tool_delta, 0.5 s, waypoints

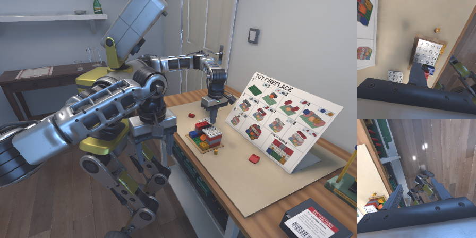R -62 365 408, 0 100 0, -89 0 -45, 73. L 160 471 758, 0 100 0, -88 0 -48, 0. Base. Camera 588, 0 52 85, 100 -1 0

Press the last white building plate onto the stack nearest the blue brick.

R500500500 L385440521499500491540 B500500500
